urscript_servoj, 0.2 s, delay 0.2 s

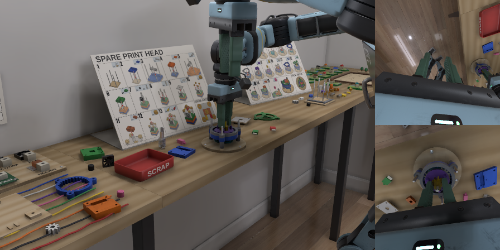R joints 98 12 -93 85 -101 84 99, 483 -8 73, 0 0 -100, 43 90 0, 21. L joints 122 71 -83 114 -78 106 -101, 405 369 301, 0 0 -100, 57 -82 0, 33. Torso joints 465. Base. Camera 271 1126 429, 26 -92 -30, -96 -28 0
servoj([1.7046, 0.2085, -1.6163, 1.4751, -1.7574, 1.4677, 1.7279]) # right
rq_move(206) # right
servoj([2.1319, 1.2346, -1.4502, 1.9862, -1.3617, 1.8438, -1.7554]) # left
rq_move(178) # left
set_torso([0.465])
set_base([0.000, 0.000, 0.0000])

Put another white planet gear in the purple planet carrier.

servoj([1.7360, 0.2146, -1.5939, 1.4962, -1.7300, 1.5009, 1.7362]) # right
